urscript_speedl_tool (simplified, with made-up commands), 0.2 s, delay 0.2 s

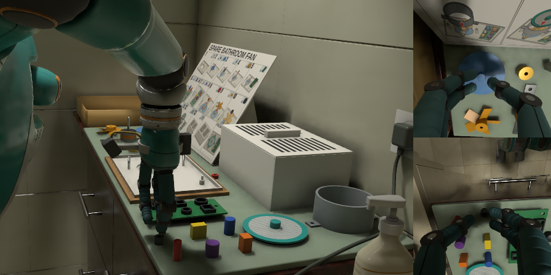R -56 305 670, 1 100 1, -35 0 94, 22, tips 0 -20 145, 12 19 146, -12 19 146. L -147 314 1392, 0 100 1, 36 1 -93, 16, tips 0 17 144, 12 -16 146, -12 -16 146. Base. Camera 362, 1 25 97, 100 -6 0

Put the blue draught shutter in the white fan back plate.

right: speedl(in_tool([0.000, 0.000, 0.000, 0.00, 0.00, 0.00]), a=5)
right: rq_move(208)
right: set_thumb([0.000, 0.000, 0.000])
right: set_index([0.000, 0.000, 0.000])
right: set_middle([0.000, 0.000, 0.000])
left: speedl(in_tool([0.000, 0.003, 0.005, -0.04, 0.00, 0.00]), a=5)
left: rq_move(208)
left: set_thumb([0.000, 0.000, 0.000])
left: set_index([0.000, 0.000, 0.000])
left: set_middle([0.000, 0.000, 0.000])
set_base([0.000, 0.000, 0.00])
